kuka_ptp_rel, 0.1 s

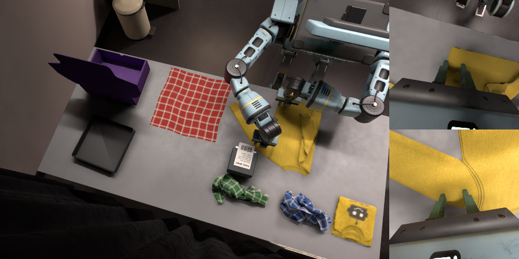R joints 125 28 -93 77 -89 88 -132, 615 -171 814, 0 0 -100, -2 100 0, 40. L joints 125 -4 -92 97 91 -88 102, 380 -108 815, -1 0 -100, -2 100 0, 28. Torso joints 292. Base. Camera 1022 -335 2142, -28 -12 -95, -29 96 -4

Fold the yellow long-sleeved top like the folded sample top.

; hold
